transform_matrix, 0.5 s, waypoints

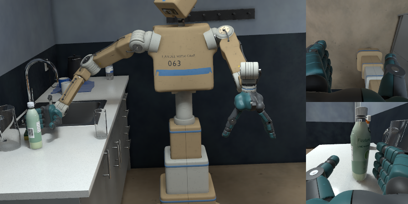R 343 -756 105, 99 -16 -1, -16 -99 0, 103, tips 0 -66 181, 43 63 184, 14 63 184, -14 63 184, -43 63 184. L 653 241 142, 0 0 -100, 0 -100 0, 156, tips 0 97 180, 43 -93 183, 14 -93 183, -14 -93 183, -43 -93 183. Camera 2326 -108 772, -96 -3 -28, -2 100 -5
right matrix: 0.006 -0.158 0.987 0.343 -0.003 -0.988 -0.158 -0.756 1.000 -0.002 -0.006 0.105; gripper: 0.103; thumb: 0.000 -0.066 0.181; index: 0.043 0.063 0.184; middle: 0.014 0.063 0.184; ring: -0.014 0.063 0.184; little: -0.043 0.063 0.184
left matrix: 1.000 0.000 -0.002 0.653 0.000 -1.000 0.002 0.241 -0.002 -0.002 -1.000 0.142; gripper: 0.156; thumb: 0.000 0.097 0.180; index: 0.043 -0.093 0.183; middle: 0.014 -0.093 0.183; ring: -0.014 -0.093 0.183; little: -0.043 -0.093 0.183

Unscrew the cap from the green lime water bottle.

right matrix: 0.011 0.044 0.999 0.455 -0.007 -0.999 0.044 -0.760 1.000 -0.007 -0.010 0.096; gripper: 0.104; thumb: 0.000 -0.067 0.181; index: 0.043 0.064 0.184; middle: 0.014 0.064 0.184; ring: -0.014 0.064 0.184; little: -0.043 0.064 0.184
left matrix: 1.000 0.000 -0.001 0.653 0.000 -1.000 0.001 0.241 -0.001 -0.001 -1.000 0.141
